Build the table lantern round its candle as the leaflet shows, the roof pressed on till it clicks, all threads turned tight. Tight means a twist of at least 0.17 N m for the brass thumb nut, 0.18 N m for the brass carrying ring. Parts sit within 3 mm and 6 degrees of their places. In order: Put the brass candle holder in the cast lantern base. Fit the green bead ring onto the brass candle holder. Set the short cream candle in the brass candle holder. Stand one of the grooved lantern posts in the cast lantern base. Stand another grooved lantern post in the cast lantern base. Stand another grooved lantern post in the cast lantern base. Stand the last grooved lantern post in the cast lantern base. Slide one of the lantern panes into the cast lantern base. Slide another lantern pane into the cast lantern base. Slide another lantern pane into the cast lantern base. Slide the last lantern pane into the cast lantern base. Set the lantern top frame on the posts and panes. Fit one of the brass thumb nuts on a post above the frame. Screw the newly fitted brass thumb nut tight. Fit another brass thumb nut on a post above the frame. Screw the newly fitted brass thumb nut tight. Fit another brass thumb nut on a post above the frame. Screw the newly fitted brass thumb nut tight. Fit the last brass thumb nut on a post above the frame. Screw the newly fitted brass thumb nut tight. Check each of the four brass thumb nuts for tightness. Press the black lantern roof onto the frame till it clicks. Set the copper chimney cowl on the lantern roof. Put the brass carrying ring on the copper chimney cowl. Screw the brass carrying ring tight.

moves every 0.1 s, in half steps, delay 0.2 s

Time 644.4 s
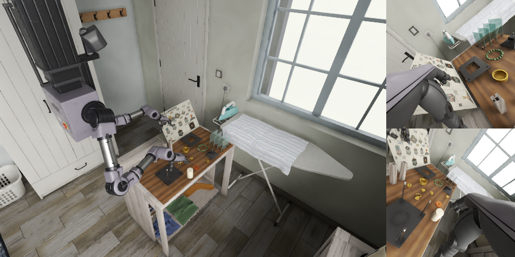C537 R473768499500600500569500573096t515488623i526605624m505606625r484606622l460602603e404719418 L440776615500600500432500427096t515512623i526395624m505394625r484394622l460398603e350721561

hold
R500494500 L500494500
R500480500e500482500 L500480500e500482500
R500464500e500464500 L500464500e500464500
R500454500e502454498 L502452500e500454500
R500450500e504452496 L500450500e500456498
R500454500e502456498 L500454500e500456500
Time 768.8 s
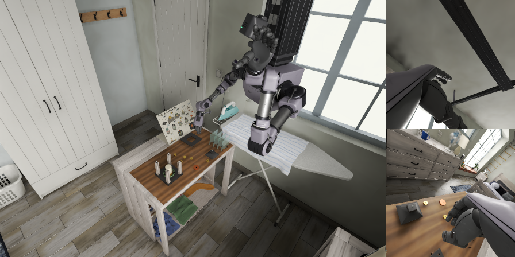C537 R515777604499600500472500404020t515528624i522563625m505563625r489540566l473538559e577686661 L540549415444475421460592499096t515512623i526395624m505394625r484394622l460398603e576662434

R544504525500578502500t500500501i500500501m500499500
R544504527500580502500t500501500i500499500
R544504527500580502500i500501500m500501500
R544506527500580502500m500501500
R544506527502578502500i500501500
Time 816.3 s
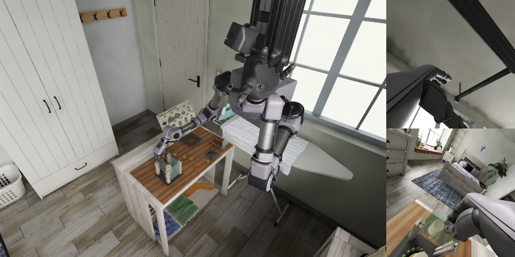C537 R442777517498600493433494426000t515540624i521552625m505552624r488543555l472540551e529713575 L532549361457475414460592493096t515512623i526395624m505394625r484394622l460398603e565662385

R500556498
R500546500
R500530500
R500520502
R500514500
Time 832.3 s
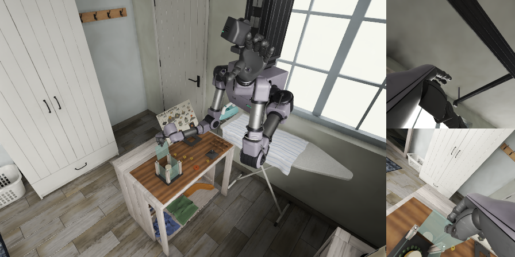C537 R441758538499600501427499568000t515541624i521553626m505551626r488543556l472540551e533719557 L530549391455475414460591494096t515512623i526395624m505394625r484394622l460398603e563662415

R502518500506492508500
R500514498504496506500
R498508500
hold
hold
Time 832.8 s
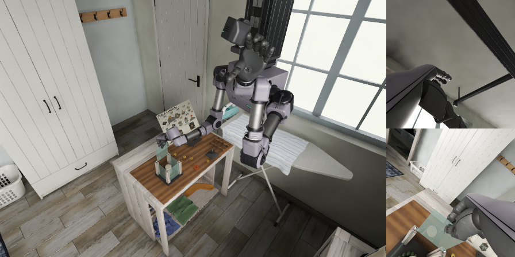C537 R441762538491599506423489562000t515540624i521552626m505551626r488543556l472540551e537719558 L530549391455475414460592494096t515512623i526395624m505394625r484394622l460398603e563662415

R500498500
hold
hold
R502502500
R502504500498498498500
hold
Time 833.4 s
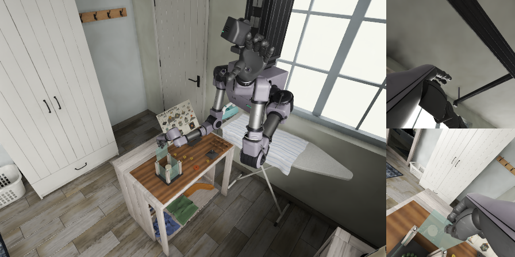C537 R441763538491599507423489562000t515540624i521552626m505551626r488543556l472540551e537719558 L530549391455475414460592494096t515512623i526395624m505394625r484394622l460398603e563662415

R498502500
R500504500
R500506500
R500508500
R500510500
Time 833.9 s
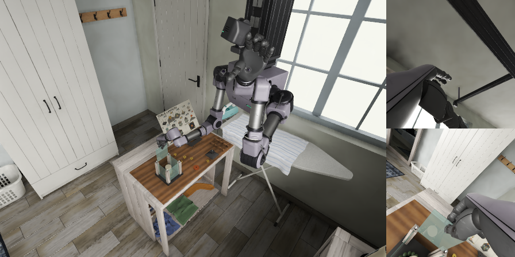C537 R441764538491599506422490562000t515540624i521552626m505551626r488543556l472540551e537720558 L530549391455475414460591494096t515512623i526395624m505394625r484394622l460398603e563662415

hold
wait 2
R504506498
R504502500
R504498500
R502494500
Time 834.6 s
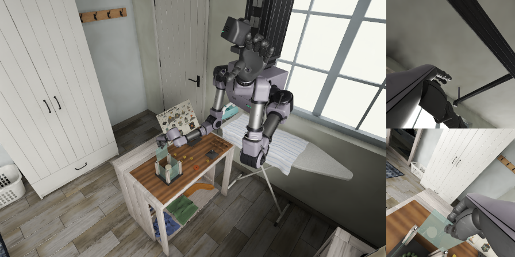C537 R441764538491599506422490562000t515540624i521552625m505551626r488543556l472540551e537720558 L530549391455475414460591494096t515512623i526395624m505394625r484394622l460398603e563662415

hold
hold
hold
R498500500502502502500
hold
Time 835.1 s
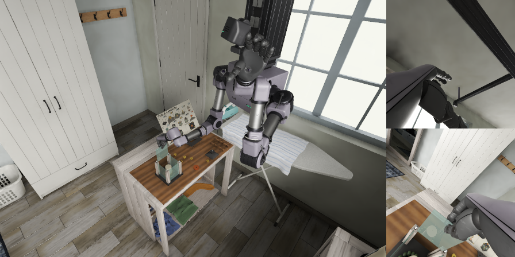C537 R441763538491599506422490562000t515540624i521552625m505551626r488543556l472540551e537720558 L530549391455475414460592494096t515512623i526395624m505394625r484394622l460398603e563662415

R498502500
R500504502
R500504500
R500506500
R498506500
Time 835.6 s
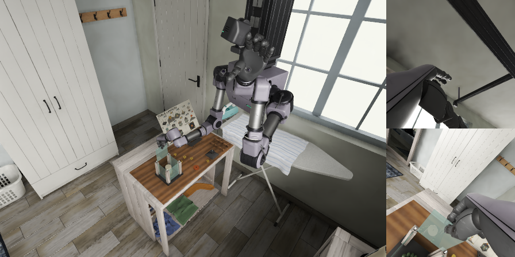C537 R441764538491599507423489562000t515540624i521552625m505551626r488543556l472540551e537720558 L530549391455475414460591494096t515512623i526395624m505394625r484394622l460398603e563662415

R500506500
hold
hold
hold
R500508500
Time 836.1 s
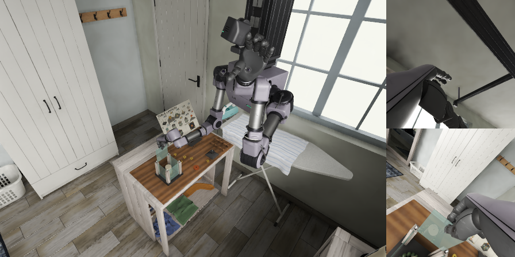C537 R441765538491599507423489562000t515540624i521552625m505551626r488543556l472540551e537720558 L530549391455475414460592494096t515512623i526395624m505394625r484394622l460398603e563662415

R500518500
R500534502
R500550502
R500560500t506532484i498480490
R500566500
R498566500
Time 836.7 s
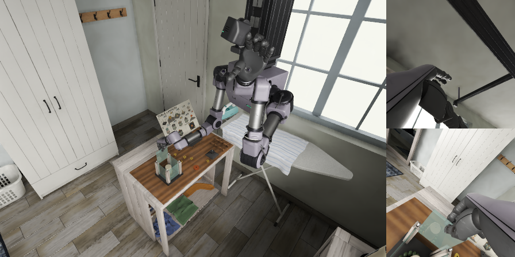C537 R441772538491599507423489562000t515540624i521552625m505551626r488543556l472540551e537720558 L530549391455475414460592494096t515512623i526395624m505394625r484394622l460398603e563662415

R498564500
R500554500
R500544500
R500530500
R498518500
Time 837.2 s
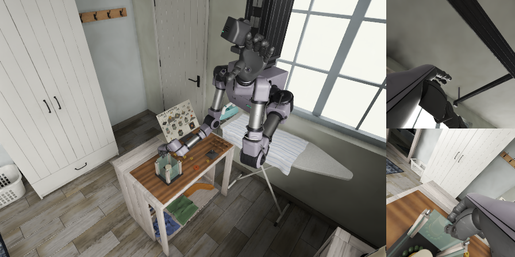C537 R441789538491599507423489562000t515540624i521552625m505551626r488543556l472540551e533719557 L530549391455475414460591494096t515512623i526395624m505394625r484394622l460398603e563662415

R500516502
R500512500
R500506500
R500502500
hold
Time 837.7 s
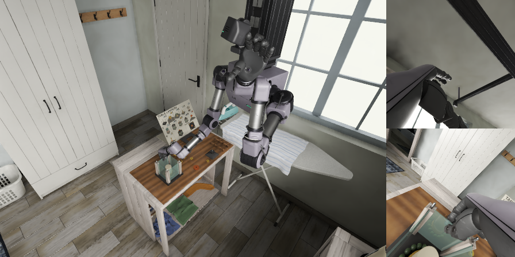C537 R441795538491599507423489562000t515540624i521552625m505551626r488543556l472540551e530718556 L530549391455475414460591494096t515512623i526395624m505394625r484394622l460398603e563662415

hold
Rt502517493i499489495m500492495
Rt500499500i500499500m500499500
Ri500501500m500501500
hold
Rt500500499i500501500m500501500
Ri500501500m500501500
Rt500496500i500505500m500505500
Rt500491500i501509499m500511499r500498505l500499504
